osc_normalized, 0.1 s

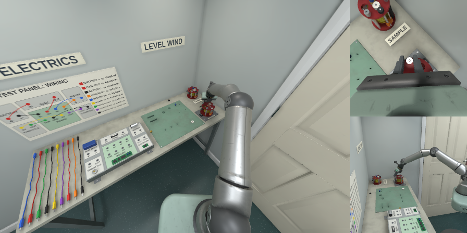R 826 -85 101, 54 -3 -84, -4 -100 1, 23. Head 2 45. Camera 13 153 719, 70 3 -71, 4 -100 0

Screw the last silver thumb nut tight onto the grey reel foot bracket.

[0.003, 0.001, 0.005, -0.001, -0.001, 0.297, 0.58, 0.000, 0.000]
